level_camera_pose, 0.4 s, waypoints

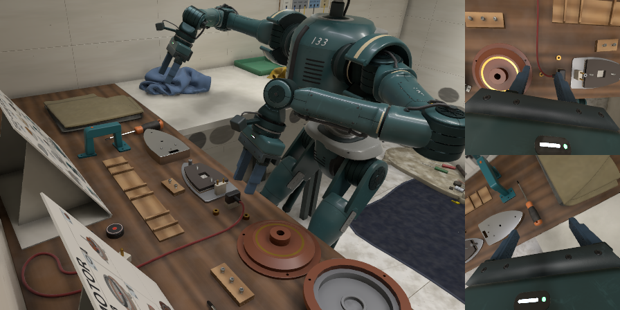R -210 377 1239, -46 87 -17, -34 0 94, 100. L 46 446 701, -31 94 -14, -39 1 92, 50. Base. Camera 558, 2 48 88, 100 -4 0
R447594560454587483466500594100 L511612425469594486461501592050 B500500500

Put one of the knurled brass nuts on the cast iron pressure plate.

R448594560454587483467500594100 L512611425469594486461501592050 B500495452
